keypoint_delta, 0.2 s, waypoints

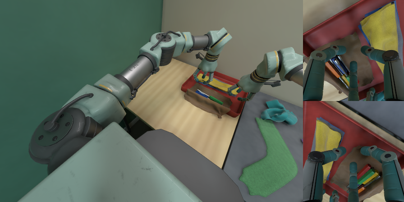R 475 414 388, 15 96 25, -66 29 -70, 36, tips 0 -26 146, 23 13 147, -23 13 147. L 320 410 515, 10 99 11, 59 -15 80, 36, tips 0 26 147, 22 -13 147, -22 -13 147. Base. Camera 482, 0 77 64, 100 0 0

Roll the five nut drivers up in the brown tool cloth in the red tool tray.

R501505509501501500493501494t500500500i500500500m500500500 L502508511507496510504502502t500501500i500500500m500499500 B500500500
